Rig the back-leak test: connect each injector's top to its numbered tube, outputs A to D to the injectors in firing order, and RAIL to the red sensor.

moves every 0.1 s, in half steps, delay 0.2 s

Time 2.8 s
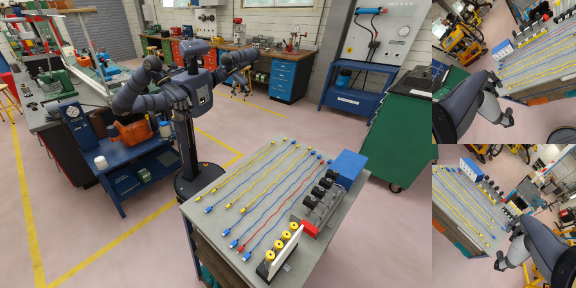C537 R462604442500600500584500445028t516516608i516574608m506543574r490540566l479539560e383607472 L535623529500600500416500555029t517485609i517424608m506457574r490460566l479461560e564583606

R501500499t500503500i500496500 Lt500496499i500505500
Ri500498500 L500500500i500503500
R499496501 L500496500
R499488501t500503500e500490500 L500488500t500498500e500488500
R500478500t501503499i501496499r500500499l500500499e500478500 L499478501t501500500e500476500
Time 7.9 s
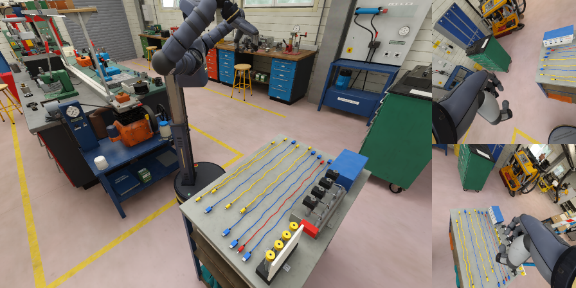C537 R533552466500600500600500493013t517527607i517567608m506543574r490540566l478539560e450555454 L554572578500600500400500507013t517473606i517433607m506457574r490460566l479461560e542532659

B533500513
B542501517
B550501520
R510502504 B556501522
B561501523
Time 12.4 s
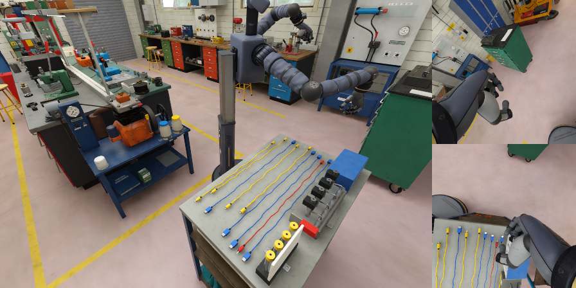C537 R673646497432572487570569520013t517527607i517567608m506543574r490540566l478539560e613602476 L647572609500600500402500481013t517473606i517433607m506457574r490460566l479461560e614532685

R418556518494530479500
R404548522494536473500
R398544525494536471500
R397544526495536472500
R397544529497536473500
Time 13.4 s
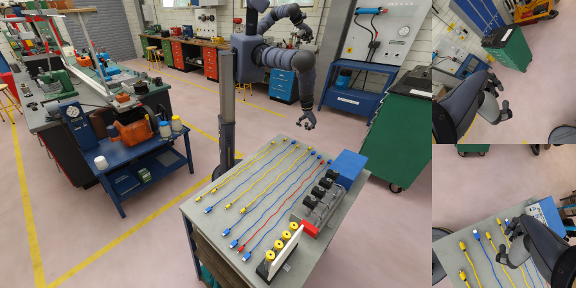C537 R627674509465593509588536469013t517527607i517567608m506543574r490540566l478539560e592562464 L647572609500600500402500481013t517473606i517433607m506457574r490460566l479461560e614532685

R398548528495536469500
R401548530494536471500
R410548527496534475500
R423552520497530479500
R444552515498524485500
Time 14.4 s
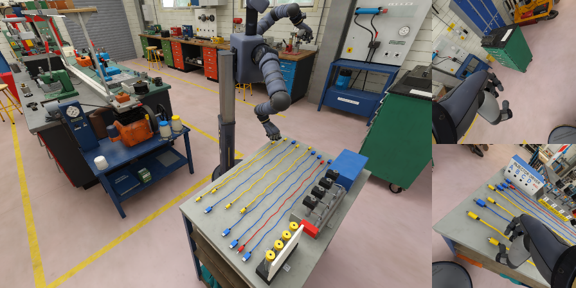C537 R590699519506599509568503426013t517527607i517567608m506543574r490540566l478539560e576607467 L646572609500600500402500481013t517473606i517433607m506457574r490460566l479461560e614532685

hold
R501506499
R503514500
R504524501501498501500
R504532501
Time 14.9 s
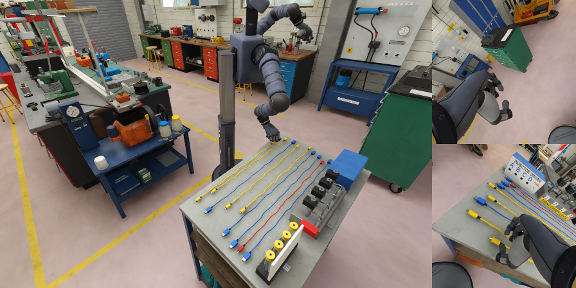C537 R590702519506599509567503426013t517527607i517567608m506543574r490540566l478539560e575609468 L646572609500600500402500481013t517473606i517433607m506457574r490460566l479461560e614532685

R503534503
R500530503e502520510
R500522500
R500514500
R500508500
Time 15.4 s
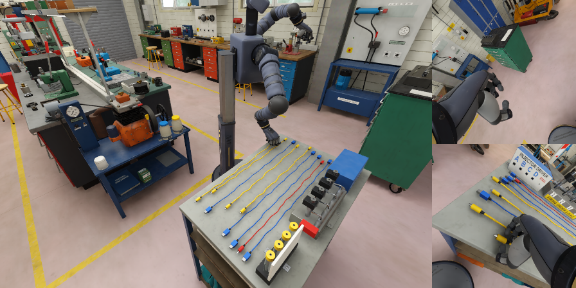C537 R591710520505599510568504427013t517527607i517567608m506543574r490540566l478539560e575614470 L646572609500600500402500481013t517473606i517433607m506457574r490460566l479461560e614532685

R500506500
hold
Ri500500501
Rt500504500i500497501
Rt500505500i500496501
R497504500
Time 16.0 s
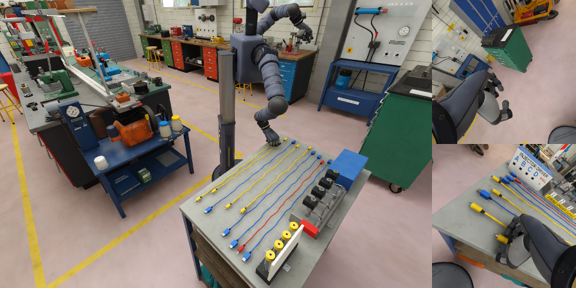C537 R591710520506599509568503426012t517528607i517567607m506543574r490540566l478539560e575614470 L646572609500600500402500481013t517473606i517433607m506457574r490460566l479461560e614532685

R497506500i500495500
Rt500501500
R496506502t500501500i500499500
Rt500502500i500501500
Rt500502500
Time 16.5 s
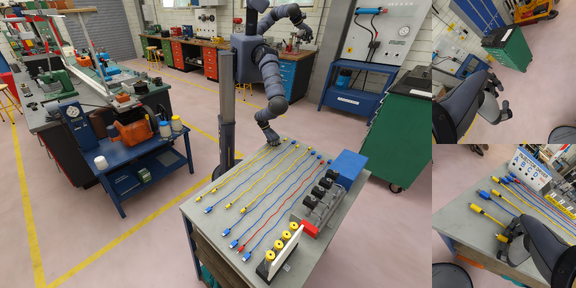C537 R592710519506599509568502426006t517533607i517565608m506543574r490540566l478539560e575614470 L646572609500600500402500481013t517473606i517433607m506457574r490460566l479461560e614532685

Rt500502500
Rt500502500
hold
Ri500500501
Rt500497499i500499500
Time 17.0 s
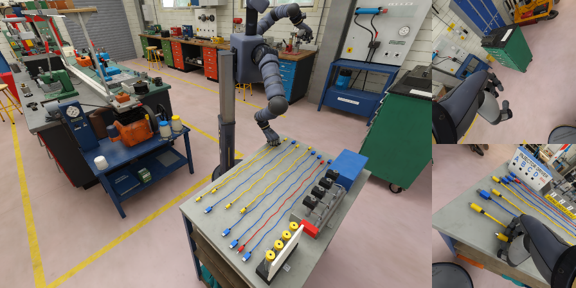C537 R591710519506599509568503427005t517535607i517566607m506543574r490540566l478539560e575614470 L646572609500600500402500481013t517473606i517433607m506457574r490460566l479461560e614532685

Rt501505496i501492497m500500499r500500499l501500499
Rt503517489i504481490m500500497r500500497l501500497
Rt504527480i506473481m500500497
Rt504527480i505474481m500500497r500500497l501500497
Rm500500497r500500497l501500497
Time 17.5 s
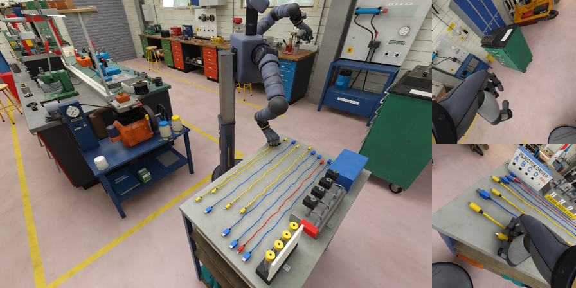C537 R591710519506599509568503426000t518539603i521561605m506543572r490540564l479539557e575614470 L646572609500600500402500481013t517473606i517433607m506457574r490460566l479461560e614532685

Rm500500497r500500497
Rt505526479i505473481m500500497r500500497l500500498
Ri506472480m500500497r500500497l500500498
Rt506526478i506472479m500500497
hold
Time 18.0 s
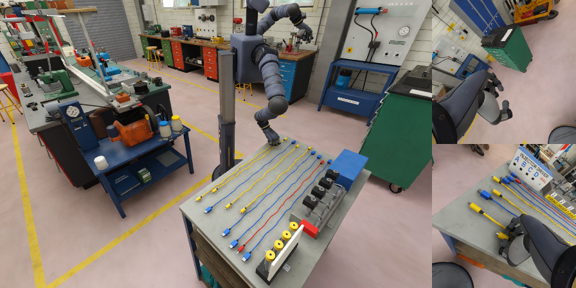C537 R591710520506599510568503427000t517541604i519562606m506543567r491540559l479539553e575614470 L646572609500600500402500481013t517473606i517433607m506457574r490460566l479461560e614532685

Rt506527477i507471478m500501497r499501499l500501499
hold
hold
Rm500501499r500501499l500501499
hold
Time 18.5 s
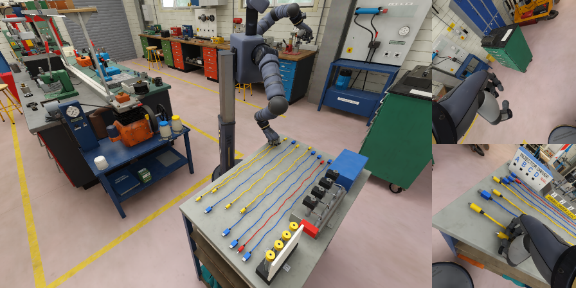C537 R592710520506599510568503427000t518541604i518562606m506545563r490541557l479540552e575614470 L646572609500600500402500481013t517473606i517433607m506457574r490460566l479461560e614532685

R496500496500500503500
R496492496497500503500r500501499l500501499
R495478493495500503500
R498466490493500505500
R496454478488502505500i507470478r500502499
R492446464483508507500
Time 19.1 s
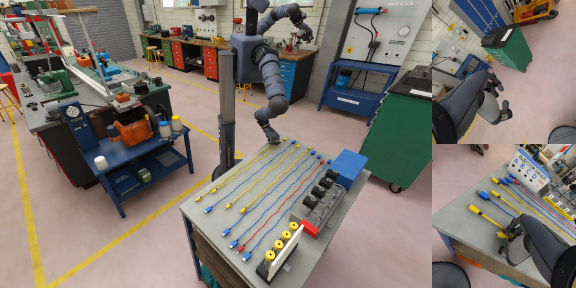C537 R591705518504600506568502427000t518541604i518563606m506545563r490542556l478542551e575612469 L646572608500600500402500481013t517473606i517433607m506457574r490460566l479461560e614532685

R491444447478514510500
R488446428474518512500
R483446416471522512500
R484446409471526512500
R484448406471528512500
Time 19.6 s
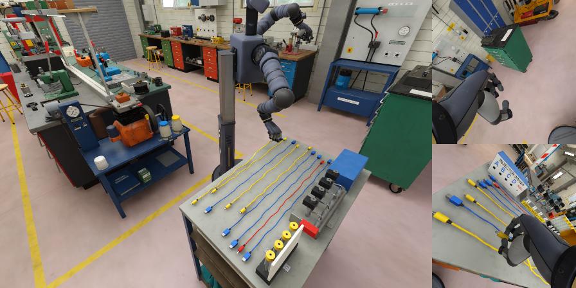C537 R587690501494599485558491419000t518541604i518563606m506545563r490543555l478542550e579600464 L646572609500600500402500481013t517473606i517433607m506457574r490460566l479461560e614532685

R484448406470528513500
R483448405470526513500
R486450405470524513500
R488452404468518515500
R493454403470508516500
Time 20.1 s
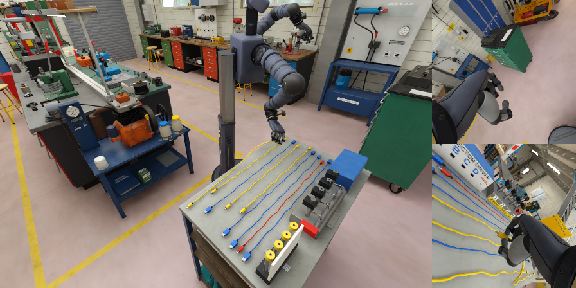C537 R582677477478591465540476412000t518541604i518563606m506545563r490543555l478542550e585585462 L646572609500600500402500481013t517473606i517433607m506457574r490460566l479461560e614532685

R495456400471494520500
R500460401473482522500
R505464400473470524500
R508466397475460528500
R509466396475456528500
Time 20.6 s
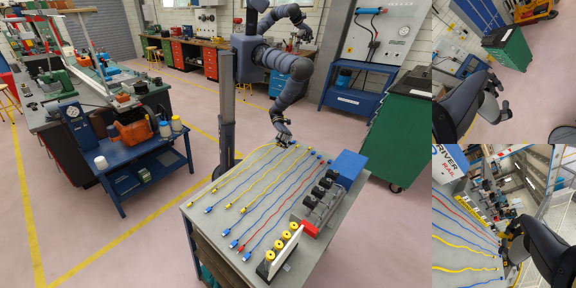C537 R581665450466574441549460422000t518542604i518563606m506545563r490543555l478542550e592570463 L646572609500600500402500481013t517473606i517433607m506457574r490460566l479461560e614532685

R508468397478454528500
R508468397478454528500
R509468396476454530500
R508468397476456530500
R506468396478456528500
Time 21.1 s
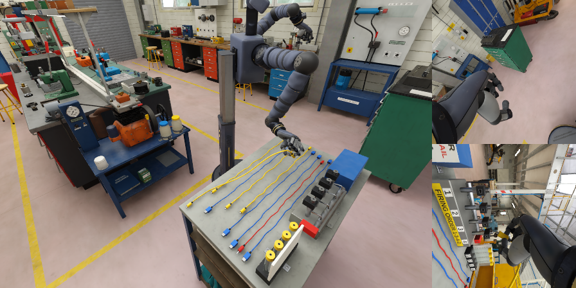C537 R584654417482547414587467464000t518542604i518563606m506545563r490543555l478542550e596564464 L646572609500600500402500481013t517473606i517433607m506457574r490460566l479461560e614532685

R506470396476456527500
R506476399477460525500
R508486406477466523500
R510496413478470518500
R512508423480478514500
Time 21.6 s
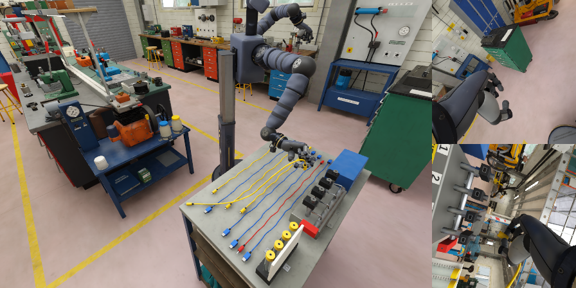C537 R587647389508526404599488505000t519542604i518563606m506545563r490543555l478542550e592571463 L646572609500600500402500481013t517473606i517433607m506457574r490460566l479461560e614532685

R514518433481484510500
R514528445485490505500
R510530458487494502500
R507528474492496501500
R505524486
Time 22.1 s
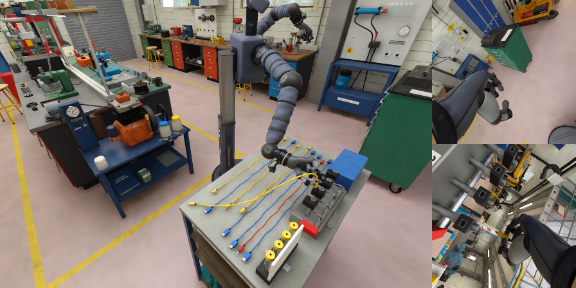C537 R591650372520513403598499520000t519542604i518563606m506545563r490543555l478542550e582583461 L646572608500600500402500481013t517473606i517433607m506457574r490460566l479461560e614532685

R502516494
R500510500
hold
hold
hold
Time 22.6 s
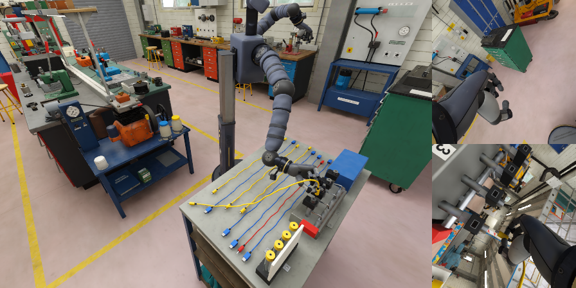C537 R592655369522510403598500522000t519542604i518563606m506545563r490543555l478542550e575592462 L646572609500600500402500481013t517473606i517433607m506457574r490460566l479461560e614532685

R500502500499500501500
R497506500499500504500
R494510500502500507500
R493512499503500508500
R494510498502500507500
R496508499500500506500
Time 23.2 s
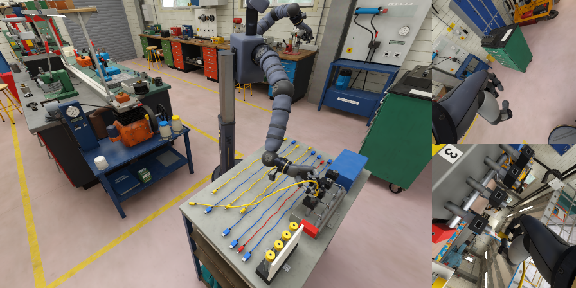C537 R591657369521512403597504522000t519542604i518563606m506545563r490543555l478542550e575592462 L646572609500600500402500481013t517473606i517433607m506457574r490460566l479461560e614532685

hold
hold
hold
hold
hold
hold
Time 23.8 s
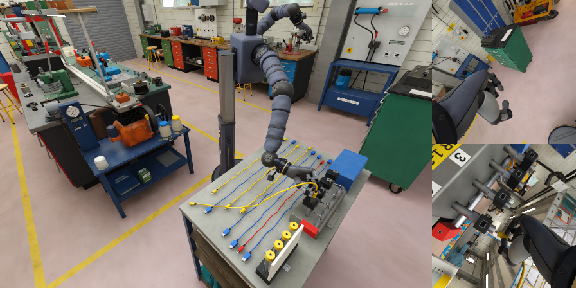C537 R590658369521512403597506522000t519542604i518563606m506545563r490543555l478542550e575593462 L646572609500600500402500481013t517473606i517433607m506457574r490460566l479461560e614532685

hold
R501502501
R501504501503498500500
R499508501
R497512500
R497512500
R496512502
hold
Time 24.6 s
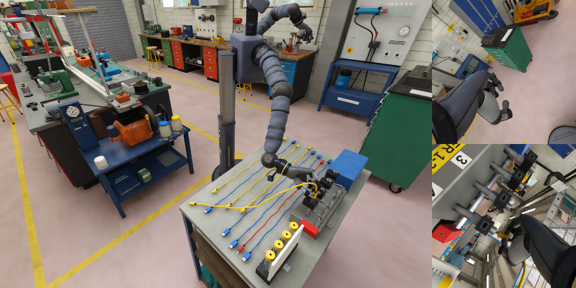C537 R590659369522513403597506523000t518541604i518563606m506545563r490543555l478542550e574594463 L646572609500600500402500481013t517473606i517433607m506457574r490460566l479461560e614532685

hold
hold
hold
Rm499495505
Rm500496507
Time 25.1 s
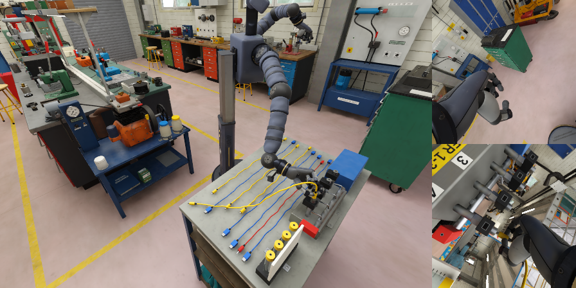C537 R590660369522513403597506523000t518542604i518563606m506545563r490543555l478542550e573595463 L646572609500600500402500481013t517473606i517433607m506457574r490460566l479461560e614532685

Rm500496508
Rm500497508
Rm500496507
Rm500496507
Rm500496507
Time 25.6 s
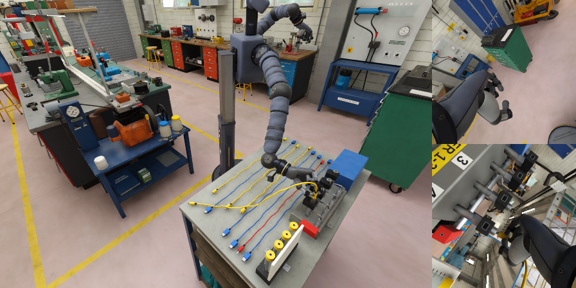C537 R590660369522513403597506523000t518542604i518563606m506539572r490543555l478542550e573595463 L646572609500600500402500481013t517473606i517433607m506457574r490460566l479461560e614532685

hold
hold
R494514500m500499507
R493520499m500499509
R490526499m500500509
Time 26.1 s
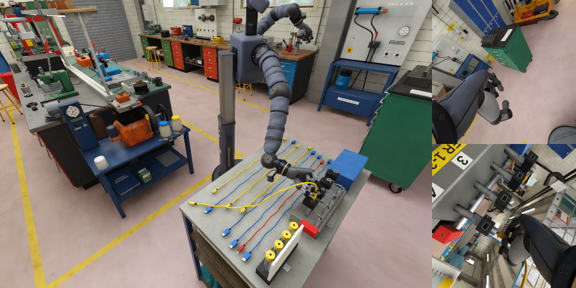C537 R590660369522513403597506523000t518542605i518563606m506534581r490543555l478542550e573596463 L646572609500600500402500481013t517473606i517433607m506457574r490460566l479461560e614532685

R489532501m499502509
R489536501m499504508
R487538499m499505506
R486538498
hold
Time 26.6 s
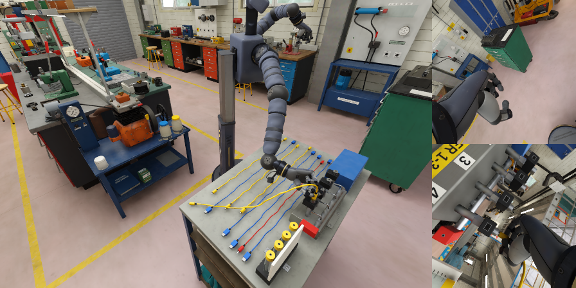C537 R590661369523512403597505524000t516542605i518563607m505531586r490543555l478542550e570600464 L646572610500600499402500481013t517473606i517433607m506457574r490460566l479461560e614532685

hold
R489528498
hold
R487530499
R490530499
